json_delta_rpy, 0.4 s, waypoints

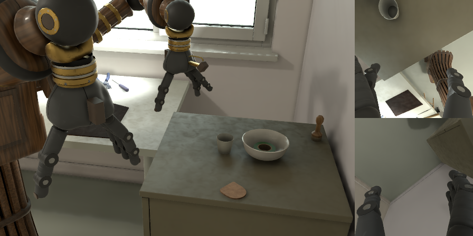R 666 17 258, 0 0 -100, 0 100 0, 126, tips 0 -75 145, 23 74 147, 0 74 147, -23 74 147. L 399 452 152, 0 0 -100, 0 -100 0, 126, tips 0 76 145, 23 -102 130, 0 -74 147, -23 -102 130. Camera 1117 -204 598, -66 59 -46, 67 74 0

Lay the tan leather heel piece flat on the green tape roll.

{"right": {"position": {"x": 0.6, "y": 0.0, "z": -0.7}}, "left": {"position": {"x": 38.1, "y": -6.8, "z": -4.6}, "rotation": {"roll": 0.1, "pitch": -4.1, "yaw": -2.9}, "grip": 0.83, "thumb": {"thumb_x": 0.0, "thumb_y": -14.2, "thumb_z": 0.0}, "index": {"index_x": 0.0, "index_y": -0.3, "index_z": -0.1}, "middle": {"middle_x": 0.0, "middle_y": 16.3, "middle_z": 0.0}, "ring": {"ring_x": 0.0, "ring_y": -0.3, "ring_z": -0.1}}}
